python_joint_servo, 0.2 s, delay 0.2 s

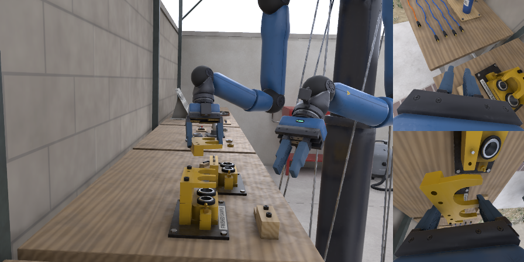R joints 3 -9 120 24 -98 -60, 416 -146 158, 20 39 -90, -89 45 -1, 84. L joints -10 -17 121 -21 -64 -151, 474 220 172, 67 21 -71, 29 -96 -1, 25. Torso joints 831. Base. Camera 1023 676 348, -57 -81 -15, -82 57 3
right.servo_j([0.059, -0.155, 2.087, 0.419, -1.719, -1.056])
right.gripper.move(0.084)
left.servo_j([-0.174, -0.296, 2.119, -0.368, -1.124, -2.634])
left.gripper.move(0.025)
torso.move(0.831)
base.move(0.000, 0.000, 0.000)

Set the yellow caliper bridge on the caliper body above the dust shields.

right.servo_j([0.061, -0.169, 2.108, 0.418, -1.719, -1.055])
right.gripper.move(0.066)
left.servo_j([-0.177, -0.309, 2.133, -0.371, -1.122, -2.630])
base.move(-0.036, 0.006, -0.116)
